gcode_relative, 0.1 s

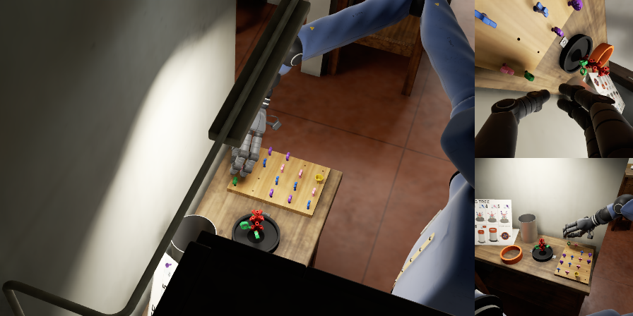R 689 -78 97, -7 72 -69, -61 52 60, 14, tips 0 -19 177, 15 18 178, -15 17 178. Camera 110 1013 1655, 30 -56 -78, -87 -49 2

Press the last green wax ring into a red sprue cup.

G91 G1 X5.0 Y-2.9 Z-7.6 A0.7 B-2.8 C3.4 S13.9
